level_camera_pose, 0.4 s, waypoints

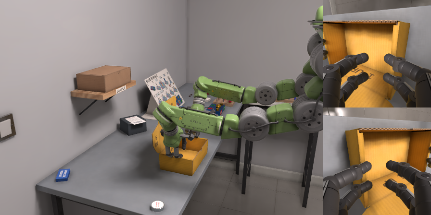R 139 570 1304, -24 84 -49, -34 -54 -77, 22, tips 18 -16 145, 18 22 146, -18 22 146, -18 -16 145. L 60 568 1128, 20 84 50, -35 54 -77, 24, tips 19 18 145, 18 -22 147, -18 -22 147, -18 18 146. Base. Camera 1525, -1 31 95, 100 2 0
R535642576476584451466446423022t500500500i500500500m500500500r500500500 L515642532520584550465554423024t500500500i500500500m500500500r500500500 B500500500

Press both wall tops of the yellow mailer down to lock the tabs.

R535644576478584450466445424044t500477505r500479505 L515643532522584549465554423043t499520504r500517504
